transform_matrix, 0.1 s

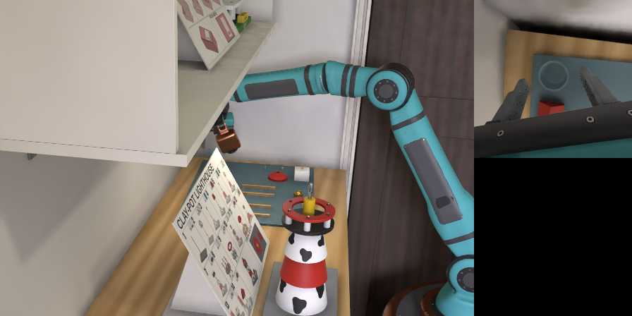R 959 71 846, 24 -25 -94, -71 -70 0, 73. Camera -151 1630 1557, 51 -78 -37, -83 -56 3
matrix: 0.659 -0.713 0.240 0.959 -0.670 -0.701 -0.246 0.071 0.343 0.002 -0.939 0.846; gripper: 0.073

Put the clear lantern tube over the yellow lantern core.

matrix: 0.659 -0.713 0.239 0.958 -0.669 -0.701 -0.246 0.071 0.344 0.002 -0.939 0.841; gripper: 0.070
